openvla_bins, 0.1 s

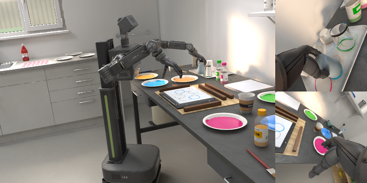R 192 -86 1570, 9 95 29, 97 -2 -25, 81, tips 13 -10 103, 18 89 104, 3 90 105, -11 90 102, -24 88 86. L 573 -239 2544, 9 95 30, -98 4 18, 53, tips 13 -12 104, 19 -81 107, 6 -74 105, -8 -34 53, -18 -33 49. Base. Camera 645, -9 -95 -29

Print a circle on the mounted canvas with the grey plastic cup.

128 128 128 128 128 128 255 128 128 128 128 128 128 128 128 128 128 128 128 128 128 128 128 128 128 128 128 128 114 128 128 128 128 129 128 127 130 128 128 128 127 128 128 127 128 128 128
